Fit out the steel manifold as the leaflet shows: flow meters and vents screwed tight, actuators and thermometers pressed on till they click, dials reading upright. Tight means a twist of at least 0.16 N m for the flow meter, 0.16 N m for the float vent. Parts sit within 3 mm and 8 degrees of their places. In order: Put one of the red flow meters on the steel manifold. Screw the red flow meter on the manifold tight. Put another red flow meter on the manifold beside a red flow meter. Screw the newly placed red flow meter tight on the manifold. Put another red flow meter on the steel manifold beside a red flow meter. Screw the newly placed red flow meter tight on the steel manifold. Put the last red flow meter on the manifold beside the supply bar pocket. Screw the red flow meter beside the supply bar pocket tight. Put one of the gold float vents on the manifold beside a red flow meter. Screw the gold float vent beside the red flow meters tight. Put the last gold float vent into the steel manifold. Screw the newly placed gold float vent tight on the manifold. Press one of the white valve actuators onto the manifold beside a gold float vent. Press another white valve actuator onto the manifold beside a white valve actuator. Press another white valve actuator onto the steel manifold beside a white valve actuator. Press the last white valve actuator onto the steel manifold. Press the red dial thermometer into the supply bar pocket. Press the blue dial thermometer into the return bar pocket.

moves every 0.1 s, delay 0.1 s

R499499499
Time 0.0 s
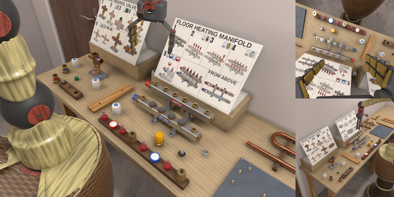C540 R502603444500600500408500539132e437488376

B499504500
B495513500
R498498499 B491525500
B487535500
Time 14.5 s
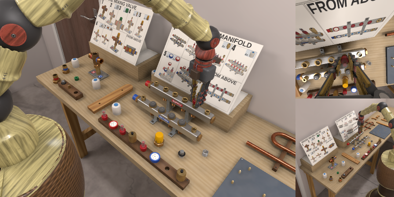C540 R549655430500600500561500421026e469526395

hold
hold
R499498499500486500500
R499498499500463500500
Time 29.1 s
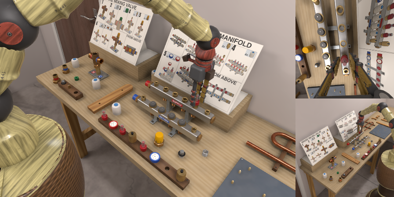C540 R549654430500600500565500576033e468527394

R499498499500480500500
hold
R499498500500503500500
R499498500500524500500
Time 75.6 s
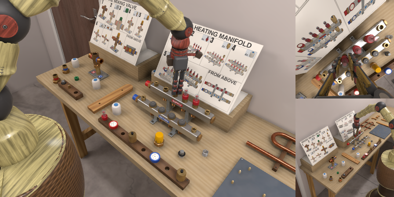C540 R529654449500600500502500400026e458521403

R499498499500563500500
R499498499501563500500
R499498500501564500500
R499498500501564500500
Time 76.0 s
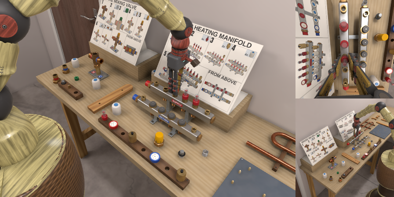C540 R529654449500600500424500435025e458521403

R499498500501564500500
R499498500501564500500
R499498500501564500500
R499498500501563500500
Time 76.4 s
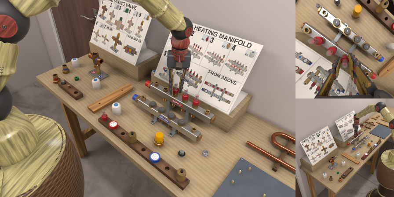C540 R529654449500600500402500519025e458521403

R499498500501563500500
R499498500501564500500
R499498500501564500500
R499498500501564499500
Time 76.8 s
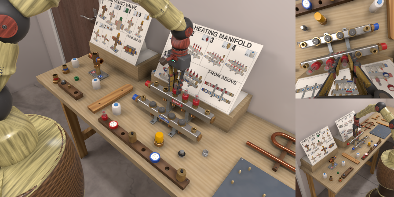C540 R529654449500600500462500593025e458521403

R499497500501564499500
R499497500501564499500
R499497500501564500500
R499497500501563500500
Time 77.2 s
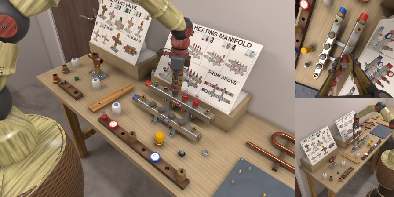C540 R529654449500600500549500587025e458521403

R499497500501563499500
R499497500500564499500
R499497500500564499500
R499497500501564499500
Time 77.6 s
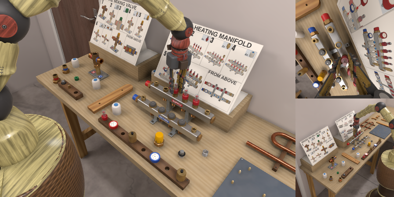C540 R529654449500600500596501528025e458522403

R499497499500564499500
R499497499500564499500
R499497499500551499510
R499497499500530499508
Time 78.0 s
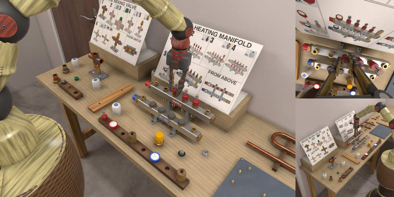C540 R529654449500600500583500444025e458521403

R499497499500512499500
Re505501505
R498499499
R498500500500500500500
